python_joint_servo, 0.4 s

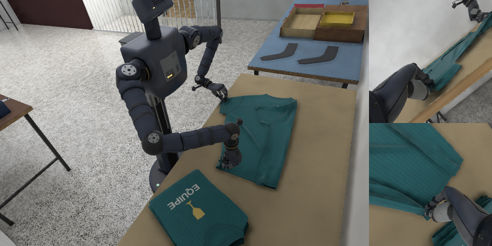R joints 63 32 -81 86 68 -83 47, 490 -139 60, -61 -7 -79, 78 9 -61, 0, tips 16 38 126, 22 52 126, 8 51 126, -12 47 122, -28 49 109. L joints -16 75 -82 117 -91 -79 137, 221 312 22, 62 -6 -79, -78 8 -62, 0, tips 10 -43 123, 21 -49 125, 3 -57 130, -11 -42 119, -28 -49 109. Torso joints 754. Base. Camera 859 -744 942, -53 54 -66, 79 59 -15
right.servo_j([1.103, 0.563, -1.420, 1.498, 1.195, -1.451, 0.814])
right.gripper.move(0.000)
right.move_thumb(0.016, 0.038, 0.126)
right.move_index(0.022, 0.052, 0.126)
right.move_middle(0.008, 0.051, 0.126)
right.move_ring(-0.012, 0.047, 0.122)
right.move_little(-0.028, 0.049, 0.109)
left.servo_j([-0.273, 1.310, -1.422, 2.047, -1.583, -1.387, 2.384])
left.gripper.move(0.000)
left.move_thumb(0.010, -0.043, 0.123)
left.move_index(0.021, -0.049, 0.125)
left.move_middle(0.003, -0.057, 0.130)
left.move_ring(-0.011, -0.042, 0.119)
left.move_little(-0.028, -0.049, 0.109)
torso.move(0.754)
base.move(0.000, 0.000, 0.000)

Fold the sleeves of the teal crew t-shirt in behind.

right.servo_j([1.102, 0.566, -1.420, 1.504, 1.194, -1.451, 0.817])
right.move_thumb(0.022, 0.086, 0.097)
right.move_index(0.018, 0.025, 0.112)
right.move_middle(0.005, 0.038, 0.119)
right.move_ring(-0.012, 0.048, 0.122)
left.servo_j([-0.287, 1.308, -1.431, 2.049, -1.592, -1.403, 2.379])
left.move_thumb(0.021, -0.081, 0.099)
left.move_index(0.018, -0.024, 0.112)
left.move_middle(0.005, -0.035, 0.117)
left.move_little(-0.028, -0.050, 0.109)
